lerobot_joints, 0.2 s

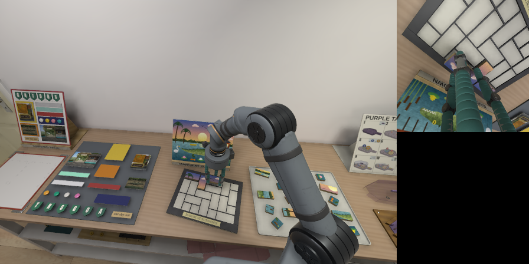R joints 35 -74 42 98 -12 47 126, 495 155 51, 0 -1 -100, -99 16 0, 49. Torso joints 777. Base. Camera 23 179 777, 73 8 -67, 11 -99 0
{"j1.pos": 34.8, "j2.pos": -73.5, "j3.pos": 42.1, "j4.pos": 98.3, "j5.pos": -12.4, "j6.pos": 46.6, "j7.pos": 126.0, "grip.pos": 39, "t1.pos": 776.7, "forward.pos": 0.0, "left.pos": 0.0, "turn_left.pos": 0.0}

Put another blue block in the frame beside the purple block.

{"j1.pos": 35.2, "j2.pos": -73.7, "j3.pos": 42.6, "j4.pos": 98.5, "j5.pos": -11.8, "j6.pos": 45.6, "j7.pos": 125.9, "grip.pos": 36, "t1.pos": 776.8, "forward.pos": 0.0, "left.pos": 0.0, "turn_left.pos": 0.0}
